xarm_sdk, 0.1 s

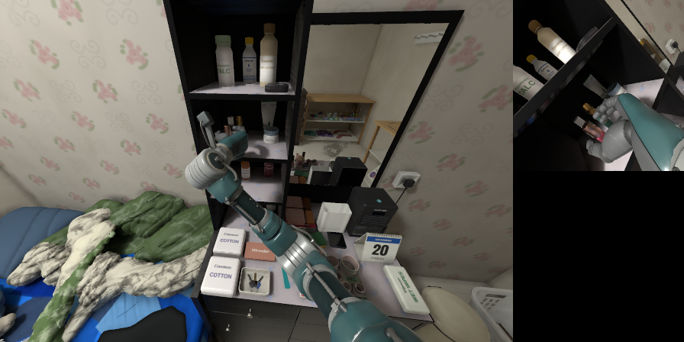R 679 -73 770, 98 16 -8, 16 -99 -1, 38, tips 15 20 124, 24 73 125, 6 73 125, -10 41 66, -22 39 59. Base. Head -15 34. Camera 140 -25 979, 80 -21 -56, -26 -97 0
arm.set_servo_cartesian([679.1, -72.5, 769.9, -174.5, -85.5, 3.8])
arm.set_gripper_position(335)
arm.move_thumb(15.1, 20.5, 123.9)
arm.move_index(23.8, 73.3, 125.2)
arm.move_middle(6.4, 73.3, 125.0)
arm.move_ring(-9.6, 40.7, 65.9)
arm.move_little(-21.5, 38.7, 59.4)
base.move(0.0, 0.0, 0.0)
head.move(-15.0, 34.0)

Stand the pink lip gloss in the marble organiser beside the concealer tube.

arm.set_servo_cartesian([694.5, -72.2, 770.1, -174.1, -85.4, 3.6])
arm.set_gripper_position(333)
arm.move_thumb(15.2, 20.3, 123.9)
arm.move_little(-21.3, 38.7, 59.5)
